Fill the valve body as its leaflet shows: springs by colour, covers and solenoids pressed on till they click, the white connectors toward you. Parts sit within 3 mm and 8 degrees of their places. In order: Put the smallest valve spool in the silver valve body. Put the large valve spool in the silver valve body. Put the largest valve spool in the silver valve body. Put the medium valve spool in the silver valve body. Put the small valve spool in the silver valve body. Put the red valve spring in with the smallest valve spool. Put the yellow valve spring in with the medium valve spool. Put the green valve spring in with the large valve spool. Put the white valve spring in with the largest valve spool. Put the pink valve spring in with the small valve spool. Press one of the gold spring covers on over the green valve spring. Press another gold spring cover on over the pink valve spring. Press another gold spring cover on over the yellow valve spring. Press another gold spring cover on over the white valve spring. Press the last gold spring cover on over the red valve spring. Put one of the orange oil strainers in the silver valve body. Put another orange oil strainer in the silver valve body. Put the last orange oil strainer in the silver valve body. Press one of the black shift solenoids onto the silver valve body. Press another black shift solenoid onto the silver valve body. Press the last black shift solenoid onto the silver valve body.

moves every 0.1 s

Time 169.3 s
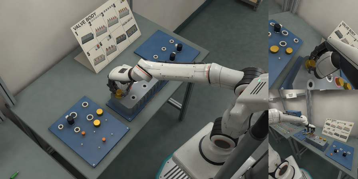C554 R479779451499600502422498563024t522543676i534588677m509588678r485561579l469560572e600687393

R501497500
R501496500
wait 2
Rt501515496i498493498m499492497
Rt500501500i500500501m500499500
Rt500499500i500501500m500501500
Rt500499500i500501500m500501500
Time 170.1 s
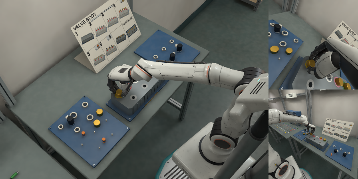C554 R479778451499600502422498563028t522541677i535590678m509590679r485561579l469560572e600687393

Rt500499499i500502499m500502499
Rt500498499i500503499m500502499
R501500500t500492500i500508500m500510499r500497504l501497503
Rt500491501i500509501m500511500r500498504l500498504
Rm500508500r500497509l501497508
